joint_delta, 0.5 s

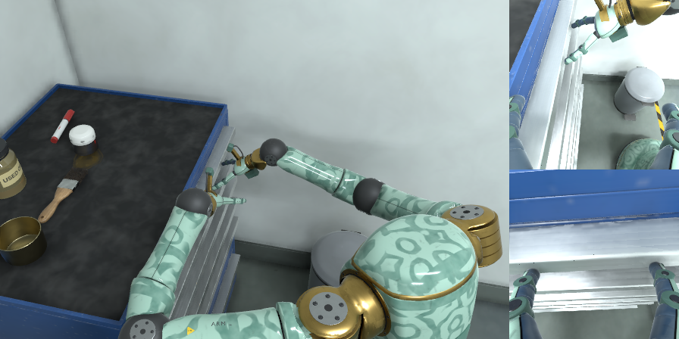R joints 73 7 -47 68 50 -55 86, 610 66 807, 57 57 -59, 71 -71 0, 83, tips 0 -49 96, 0 48 97. L joints 99 68 -78 118 88 -48 97, 469 143 889, 55 -55 -62, -71 -71 0, 83, tips 0 58 91, 0 -57 92. Torso joints 195. Camera -183 456 1609, 63 -40 -67, -53 -85 0

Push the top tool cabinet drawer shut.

R465624511718523423572500t500500500i500501500 L502502502503501498501500t500501500i500499500
